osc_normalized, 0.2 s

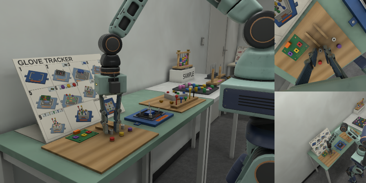R 437 233 856, 1 0 -100, -51 -86 0, 26. Base. Camera -53 812 1147, 54 -82 -22, -83 -55 1

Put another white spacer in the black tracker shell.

[0.000, 0.000, 0.000, 0.000, 0.000, 0.000, 1.00, 0.000, 0.000, 0.000]
